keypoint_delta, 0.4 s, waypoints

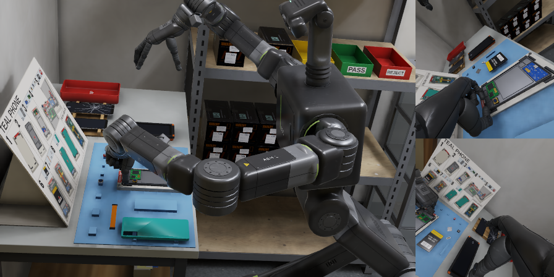R -77 632 1550, 0 100 0, -99 0 -11, 96, tips 15 -12 123, 21 106 124, 4 106 125, -13 107 122, -28 104 102. L -133 860 1291, 0 100 0, 12 0 -99, 7, tips 18 -31 106, 18 -63 107, 7 -44 72, -10 -40 63, -21 -40 58. Base. Camera 886, 5 48 87, 99 -11 0

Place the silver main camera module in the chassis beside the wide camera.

R499500500501500501501500501 L436504496501500495502500504t500501500i500499500m500501503r500500503l500500500 B500500500
